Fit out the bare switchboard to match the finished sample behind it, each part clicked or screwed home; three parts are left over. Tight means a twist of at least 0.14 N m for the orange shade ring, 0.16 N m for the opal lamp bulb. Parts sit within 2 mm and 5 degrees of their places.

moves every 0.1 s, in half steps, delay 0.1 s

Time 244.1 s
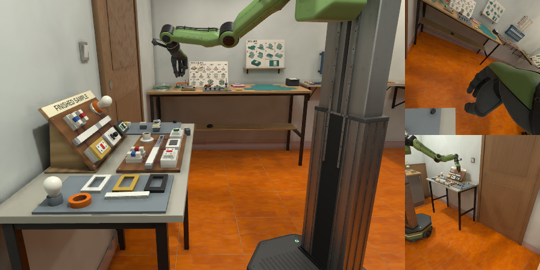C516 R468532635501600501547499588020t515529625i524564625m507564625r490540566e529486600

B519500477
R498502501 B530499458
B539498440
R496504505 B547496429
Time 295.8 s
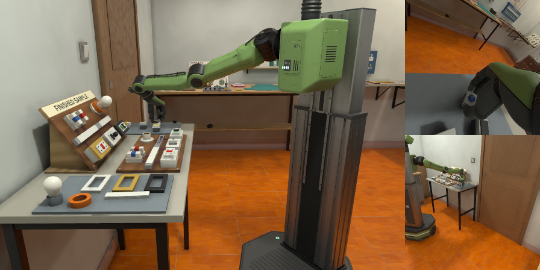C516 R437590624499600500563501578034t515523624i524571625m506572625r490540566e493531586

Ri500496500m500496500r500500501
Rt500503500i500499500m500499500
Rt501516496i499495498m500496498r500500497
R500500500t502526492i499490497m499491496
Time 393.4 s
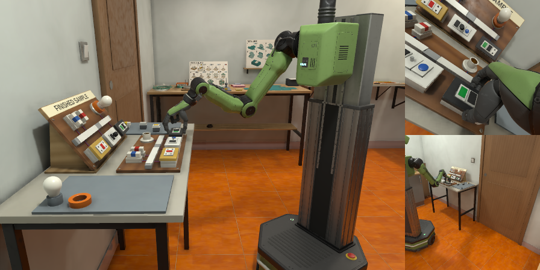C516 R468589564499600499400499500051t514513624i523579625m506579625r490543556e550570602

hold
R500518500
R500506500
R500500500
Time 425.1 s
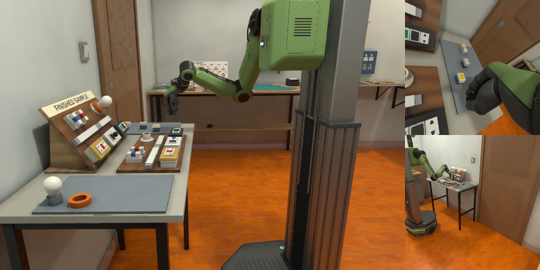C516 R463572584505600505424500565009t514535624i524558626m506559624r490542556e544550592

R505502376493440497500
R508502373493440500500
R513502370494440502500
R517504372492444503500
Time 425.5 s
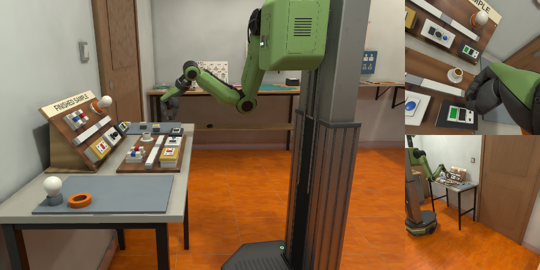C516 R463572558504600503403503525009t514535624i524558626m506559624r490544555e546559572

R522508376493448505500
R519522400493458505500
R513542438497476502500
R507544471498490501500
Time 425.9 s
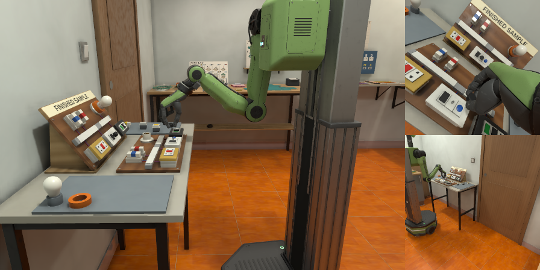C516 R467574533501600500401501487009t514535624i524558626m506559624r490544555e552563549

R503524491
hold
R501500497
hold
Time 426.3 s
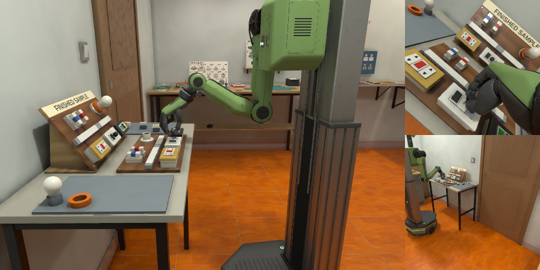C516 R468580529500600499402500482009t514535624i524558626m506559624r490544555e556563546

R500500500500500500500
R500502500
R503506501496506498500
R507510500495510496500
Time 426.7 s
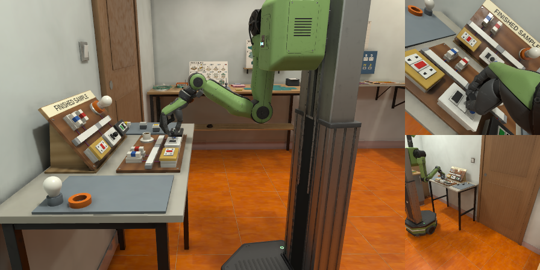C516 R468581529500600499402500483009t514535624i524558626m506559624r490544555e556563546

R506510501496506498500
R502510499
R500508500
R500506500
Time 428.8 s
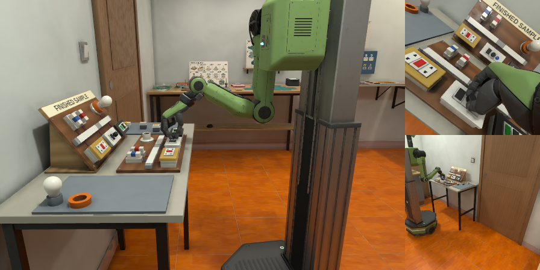C516 R469584529502600496401501487009t513534624i524557625m506559625r490544555e558563547

R498502497500498500500
hold
R502502499
hold
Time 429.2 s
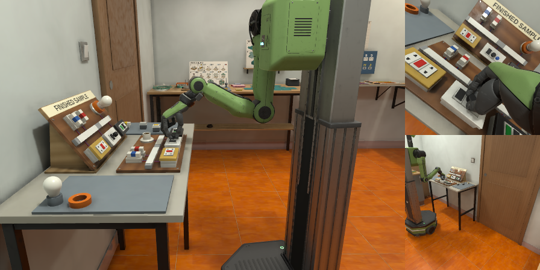C516 R469584529501600496401501487009t513534624i524556625m506559625r490544555e558563546

R503502501
R502502503
R501502504502502499500t504514495
R498502504
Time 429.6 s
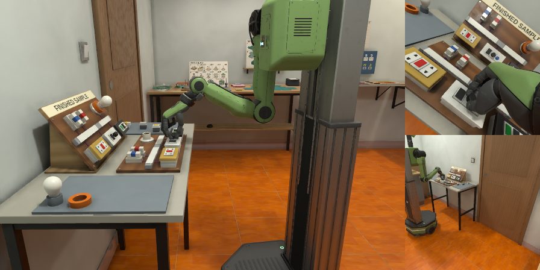C516 R469584529501600496401501487009t513534624i524557625m506559625r490544555e559563547

hold
R497502502
R496502501500500500500
R499502498
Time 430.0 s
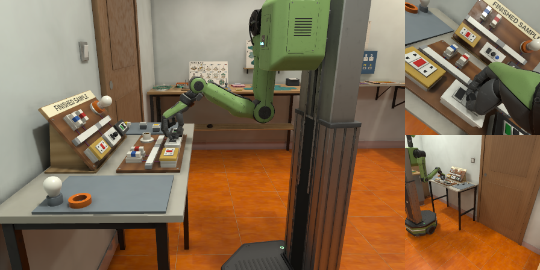C516 R469584529502600496401501487009t514534624i525557625m506559625r490544555e558563547

hold
hold
R500504500
hold
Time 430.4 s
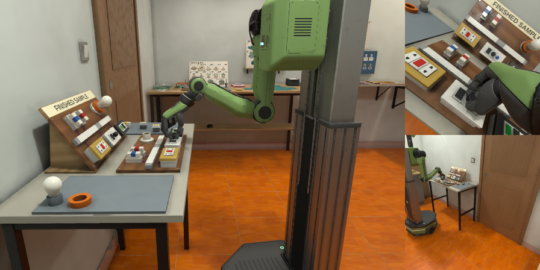C516 R469584529502600496401501487009t514534624i524557625m506559625r490544555e558563547

hold
Rt501511497i498493498
Rt500504499i499498499m500499499
Rt500499500i500501500m500501500
Rt500498500i500502500m500502500
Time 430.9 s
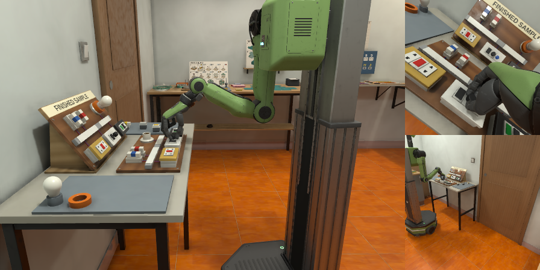C516 R469584529502600496401501487010t514534624i524558625m506559625r490544555e559563547

Rt500497500i500504500m500504500
Rt500497499i500505500m500505500
hold
Rt500499500i501504501m500503501
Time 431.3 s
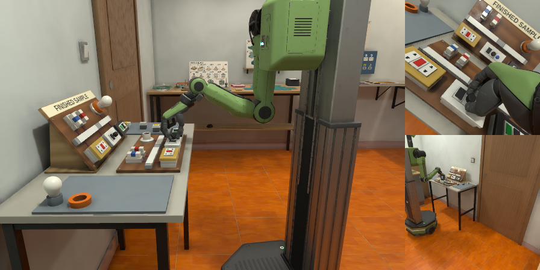C516 R469585529502600496401501487016t514530624i524560625m506562624r490544555e559563547

R499500498m500503501
hold
R499500498i501503500
Rm500502501
hold
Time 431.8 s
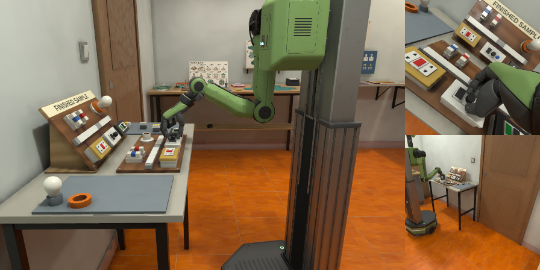C516 R469584529502600496401501487019t514529624i524563625m506564625r490544555e559563547

Ri500502501
R499500498i500500501
R499498498t500495500i499504500m500506501r500499503
R500494500t501495500m500507501r500497506
R500490500m501503500r500497506
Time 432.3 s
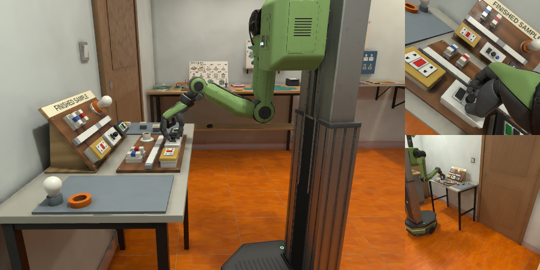C516 R469584529502600496401501487023t514528624i525566626m506567625r490543556e558563547

R500484500r500498506
R500480500500498500500r500500505
R501478497506492501500m500499500
R501478497508486504500r500500502
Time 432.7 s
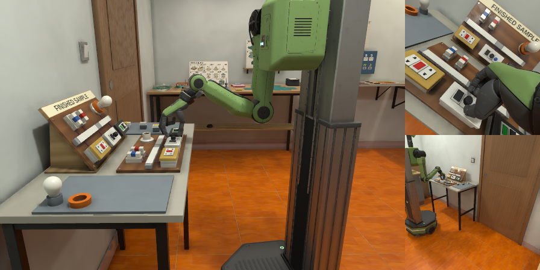C516 R469581529502600496401501487030t515524624i524569625m507570626r490540564e557563547

R500488500507490503500
R500496500
hold
hold
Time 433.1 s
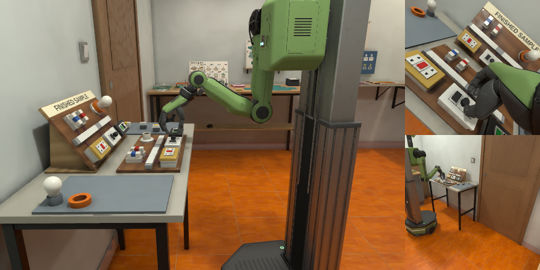C516 R469578529500600500402500480030t515524624i524569625m506569626r490540566e556563546

Rt504502501i500505501m500501500
Rt528515498i501523500m500512503r500499507
Rt547535485i503549491m500542502r499508533
Rt545552468i502557479m499560492r495550553
Rt519558457i501544477m498564474r493594530
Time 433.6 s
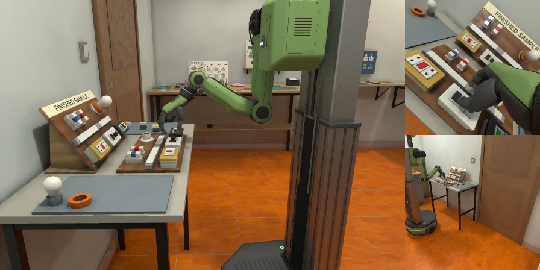C516 R469578529500600500402500480037t545539622i525595625m507587630r489539579e556563546

Rt494546464i500524482r494593494
Ri500511489r497554476
Rt492508495i499501499m499503497r500516486
Rt498494506i493479518m499478516r500498501
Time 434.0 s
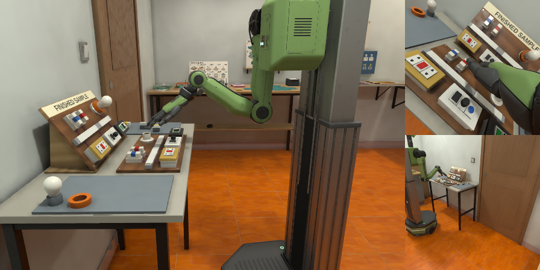C516 R469578529500600500402500480030t561600576i527641600m505650605r482641602e556563546

Rt494479512i490445529m499431519r502451521
Rt483465511i493421522m501403486r505409502
Rt471457501i498436507m502424456r507411463
Rt472464493i500464498m502466458r506451451
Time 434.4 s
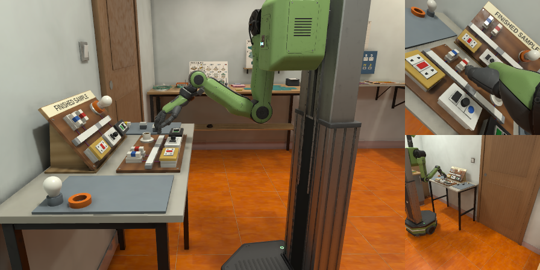C516 R469578529500600500402500480000t550582588i517588628m504577621r484588620e556563546

Ri500490498
Rt492492495i500496499m501498493
Rt497498498i501494498m500500495r500500494
R500502500t498498499r500501495
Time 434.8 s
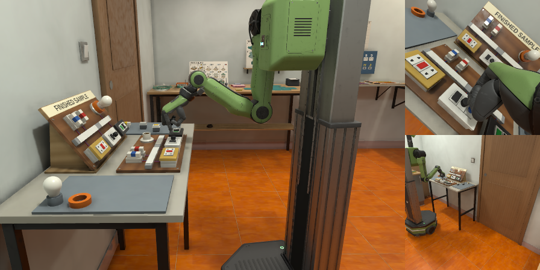C516 R469578529500600500402500480000t523547581i517553626m506543578r490539571e556563546

R501506504i500498500
R501510504
R501512502
R503514501
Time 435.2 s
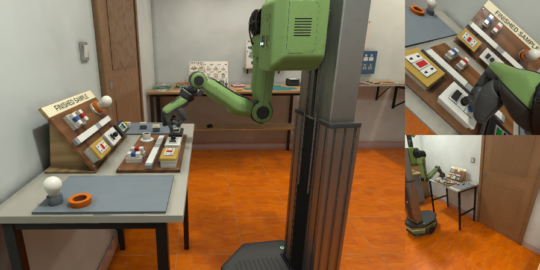C516 R469579530500600500402500481000t521545580i517548625m506544575r490540566e556563546

R506518501501500497500
R506518501501500494500
R508524502
R511530502502500492500i500502501
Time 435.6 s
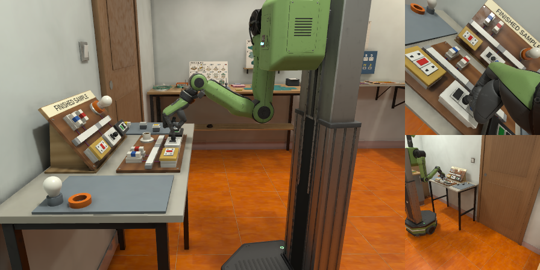C516 R469581530501600501402501481000t521544580i517547624m506544575r490540566e557563546

R514532503
R515536504
hold
R509532503i500501500
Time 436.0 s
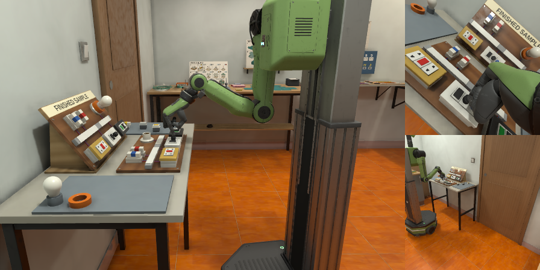C516 R469581530501600500402501481000t521544580i517548625m506544575r490540566e557563546

R504520502501498494500
R498510501502500499500
R497500502500500500500
R497492499500500500500i499504501
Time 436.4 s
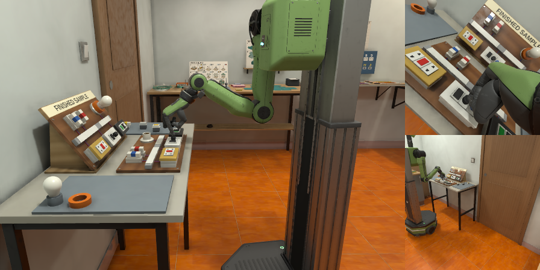C516 R469581530501600500402501481000t521544580i517548624m506544575r490540566e557563546

R498482497
R499482496i500498500
Ri500499500
Ri500497499
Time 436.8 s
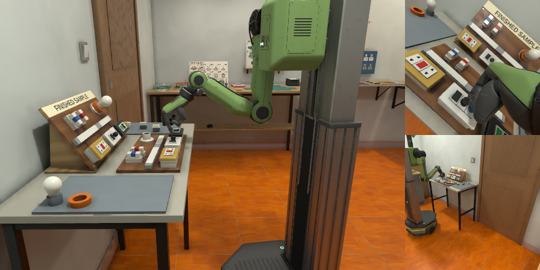C516 R469578529501600500402501481000t521544580i517551625m506544575r490540566e556563546

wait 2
Rt500500502i500502501
Rt499498518i499517504m500501511
Rt497481538i501532504m499512532
Rt495458540i503545500m499541547
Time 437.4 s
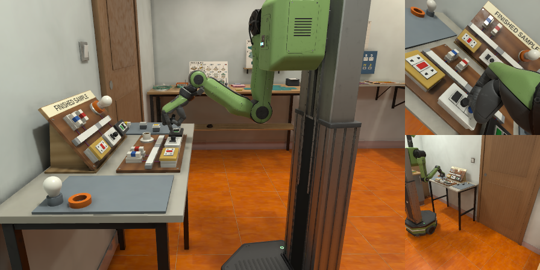C516 R469578529501600500402501481000t521545586i517554626m506543578r490540566e556563546

Rt495448523i506538498m501554537
Rt498464505i506527495m502547515
Rt499482497m501526501
Ri502507498
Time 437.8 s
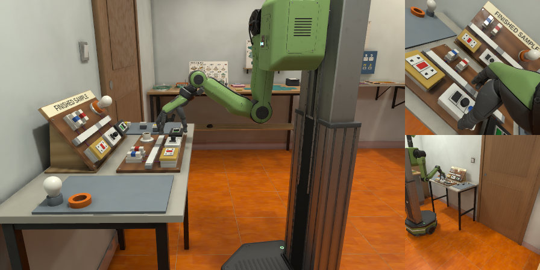C516 R469578529501600500402501481088t515494625i522598627m506596627r490540566e556563546

hold
R500496500t500509501i500497500m500495500
R500476500500500500500t500518502i500488501m500488500
R500460500t500516501i500488500m500488500
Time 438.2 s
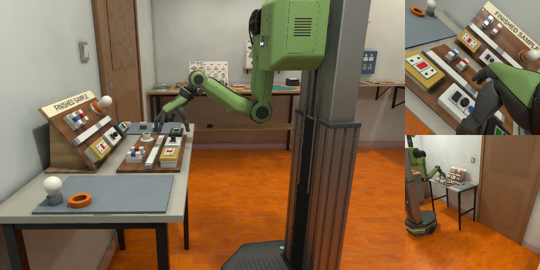C516 R469578529501600500402501481096t515491623i524603625m506605625r490540566e555563546

R499472498t500506500i500490499m500488500
Rt500503500i500497500m500495500
R502500499i500497500m500495500
Rt500506500m500499500
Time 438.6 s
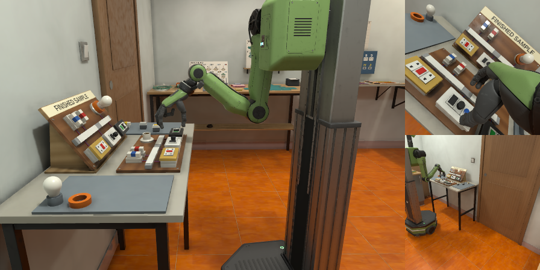C516 R468572529500600500402500481069t515505624i523589625m506590625r490540566e552563545

Rt500501500m500498500 B500500501
Rt500507500i500497500m500496500r500500499 B500500507
Rt500498500i500499500m500499500r500499500 B500500518
Rr500500501 B500500531
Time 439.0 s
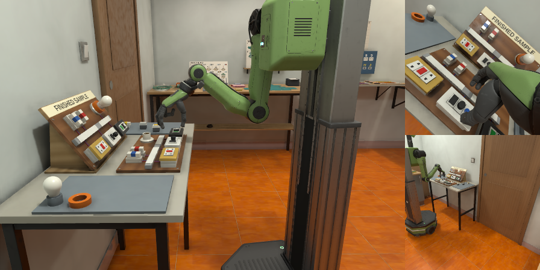C516 R469572528501600500402500480062t515509625i523586625m506587625r490540566e552563545

R499500498i500501500r500500501 B500500542
B500500552
R499500498500498500500 B500500561
B500500568
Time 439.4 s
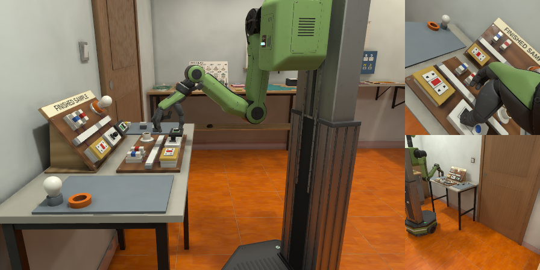C516 R467572514501600500405500468064t515507624i523586625m506587625r490540566e548563541

B500500573
B500500575
B500500576
R502500499 B500500576
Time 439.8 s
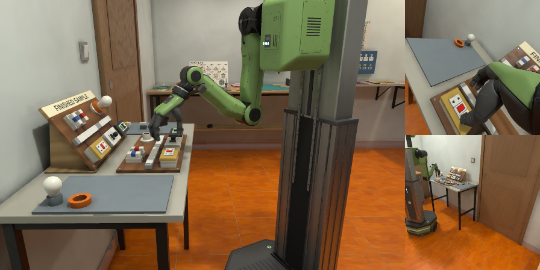C516 R469572489501600500415501448065t515507624i523586625m506587625r490540566e542563533

B500500573
B500500568
B500500561
B500500553
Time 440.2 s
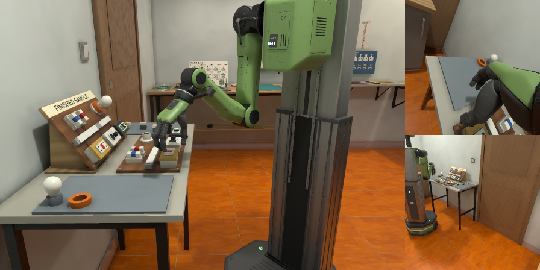C516 R477572465501600500428501430065t515507624i524586625m506587625r490540566e539563523

R498500501 B500500543
B500500531
B500500519
R501498502 B500500509
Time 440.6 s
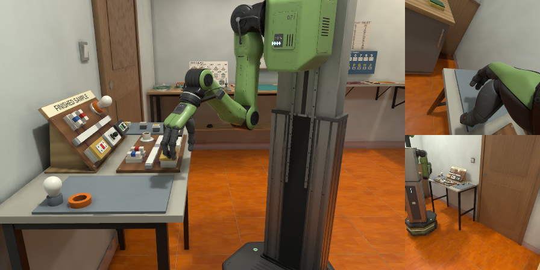C516 R483572451500600500438501421065t515507624i523586625m506587625r490540566e537563517

R499498503 B503500510
B508500521
R499502498500500500500 B514500538
B519501552
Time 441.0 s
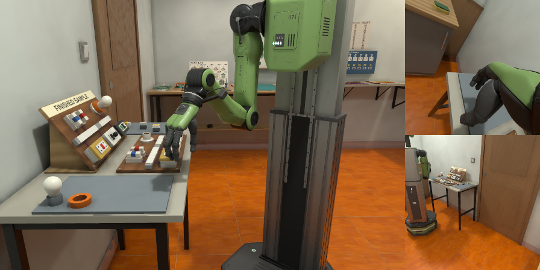C516 R485572446500600500442500419065t515507624i523586625m506587625r490540566e536563514

R501502494 B523501562
B526501567
B526502570
B525502568
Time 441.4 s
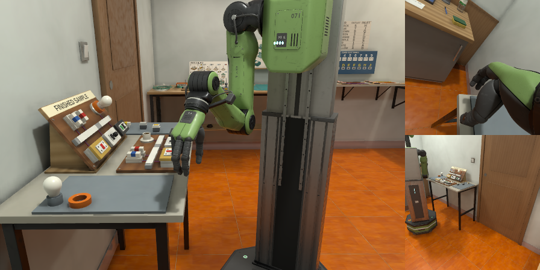C516 R493572422500600500457500410065t515507624i523586625m506587625r490540566e531563498

B522501561
B519501550
B514501539
R499498503 B509500524
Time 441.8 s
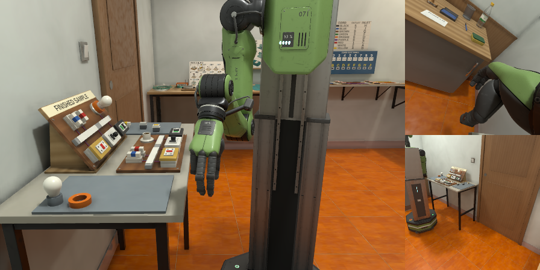C516 R505573398500600500475501403065t515507624i523586625m506587625r490540566e528563480

hold
R499498503
hold
hold
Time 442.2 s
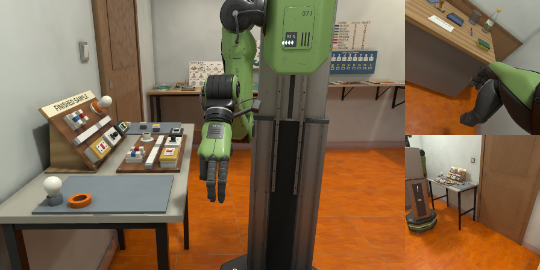C516 R508572393500600500479500402065t515507624i523586625m506587625r490540566e528563476

hold
hold
hold
R466500504502512503500
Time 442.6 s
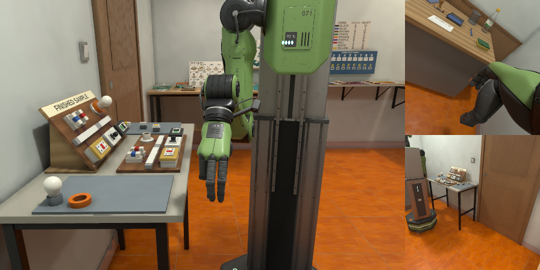C516 R508572393500600500479500402065t515507624i523586625m506587625r490540566e528563476

R431500506506524505500
R403500511509534506500
R386500515509544506500
R378500520509550506500
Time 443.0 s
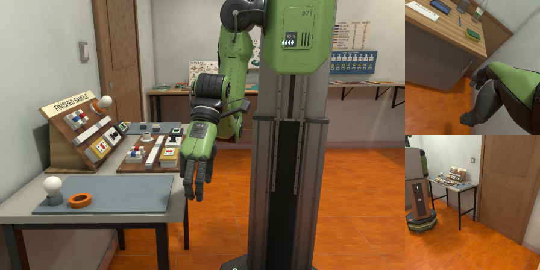C516 R495572395498600504464503407065t515507624i523586625m506587625r490540566e515562477

R378498523509554506500
R381498528506556505500
R385498530503558505500
R392498533503558505500
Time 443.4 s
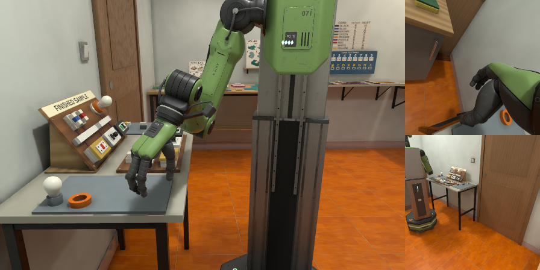C516 R470572400498599512430507429065t515507624i523586625m506587625r490540566e493556478

R397498534501558504500
R404498534498558504500
R412498534498558504500
R419498534496558505500
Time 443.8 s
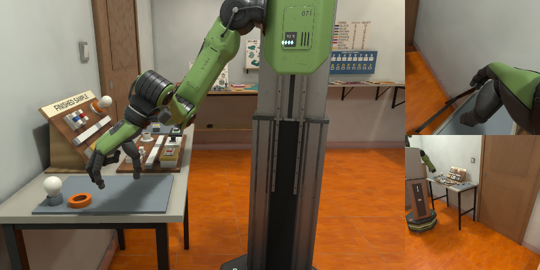C516 R448573406501599512406505466065t515507624i523586625m506587625r490540566e479549479

R423498533495558506500
R429498534495558506500
R433498534493558505500
R441498531492556506500
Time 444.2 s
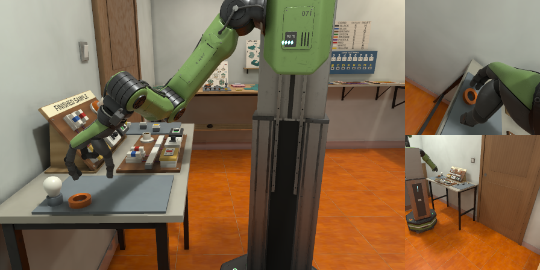C516 R431572413502600508400502510065t515507624i523586625m506587625r490540566e471543477

R447498529493554507500
R458498524495546506500
R469498519496534505500
R486500512499518503500
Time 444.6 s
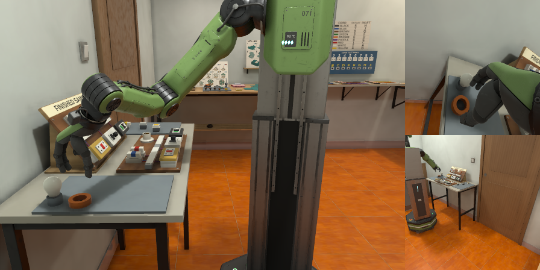C516 R419572418500600502412499548065t515507624i523586625m506587625r490540566e467538474

R496498505
hold
hold
R491504501497512502500
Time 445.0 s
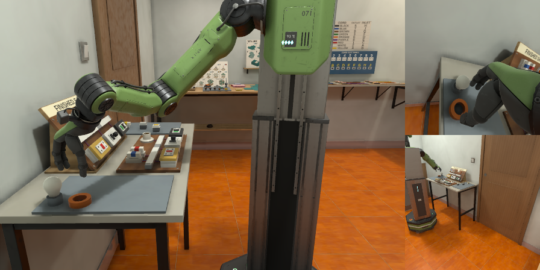C516 R417572420500600501416499555065t515507624i523586625m506587625r490540566e467538473

R480510499491528504500
R473512499488540503500
R471514500486548505500
R470514501487552506500
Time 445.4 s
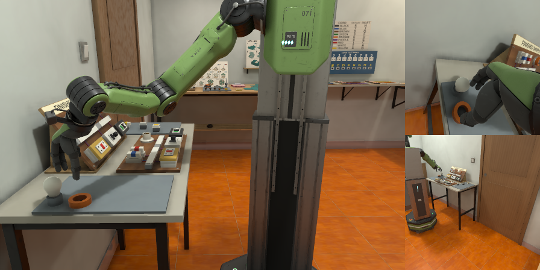C516 R413574420497600496428501569065t515507624i523586625m506587625r490540566e466536470

R472514502489554505500
R478514503491554504500
R483514504494554502500
R489514505496554501500
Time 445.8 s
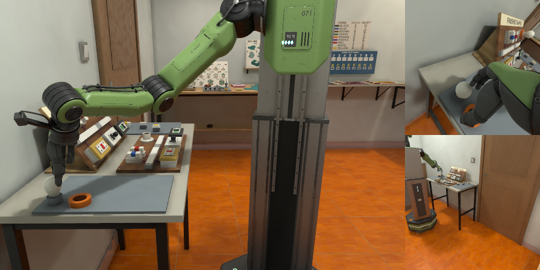C516 R407577420491599490461506592065t515507624i523586625m506587625r490540566e465532461

R497516507499552498500
R512520507503548493500
R523522509506540491500
R533530509509520489500
